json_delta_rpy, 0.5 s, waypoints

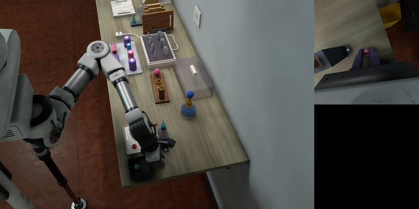R 634 -74 16, 31 -5 -95, -19 -98 -1, 20. Camera 521 -637 1020, 12 64 -76, 98 -21 -3

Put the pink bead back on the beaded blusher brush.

{"arm": {"position": {"x": 0.3, "y": 1.9, "z": 44.7}, "rotation": {"roll": 0.2, "pitch": -0.3, "yaw": 0.5}, "grip": 0.12}}
